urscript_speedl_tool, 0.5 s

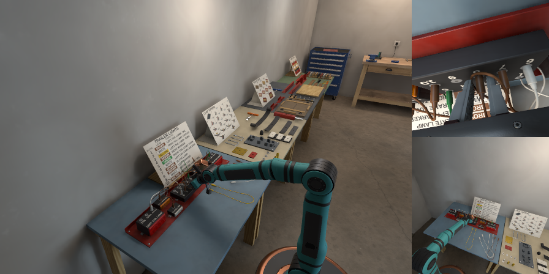R -113 981 1131, -61 70 38, -53 1 -85, 20. Base. Camera 1859, -1 49 87, 100 1 0

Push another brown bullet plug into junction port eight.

speedl(in_tool([-0.008, -0.001, -0.048, 0.00, -0.01, 0.03]), a=5)
rq_move(208)
set_base([0.000, 0.000, 0.000])
